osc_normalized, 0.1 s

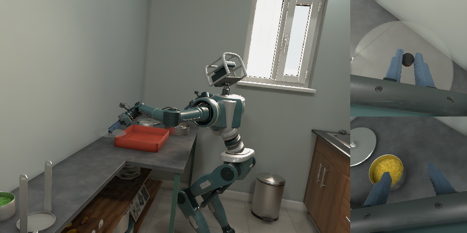R 493 -336 156, 76 -12 -64, -15 -99 2, 64. L 443 586 123, 44 64 -63, 82 -57 -1, 21. Base. Camera -712 1674 545, 54 -82 -20, -82 -57 10

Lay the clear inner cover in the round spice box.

[0.000, 0.000, 0.000, 0.000, 0.000, 0.000, -0.16, 0.045, -0.147, 0.006, -0.011, -0.008, -0.153, 0.71, 0.000, 0.000, 0.000]
